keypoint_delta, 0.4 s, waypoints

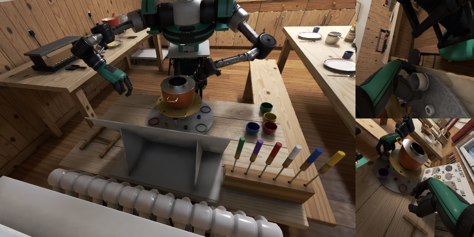R -269 374 609, -1 100 1, 96 1 -26, 22, tips 15 28 124, 23 65 126, 6 65 125, -10 41 66, -22 39 59. L 11 515 763, -33 91 -23, 57 0 -82, 49, tips 15 -14 124, 24 -78 126, 6 -78 125, -10 -42 57, -22 -41 52. Base. Camera 1261, -5 67 74, 100 7 0

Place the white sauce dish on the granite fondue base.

R501500500495499502504499500t500501500i500499499m500499500r500500499l501500501 L499499500506501495498501505t500503500i500496500m500497500r500500500l500500500 B500500500
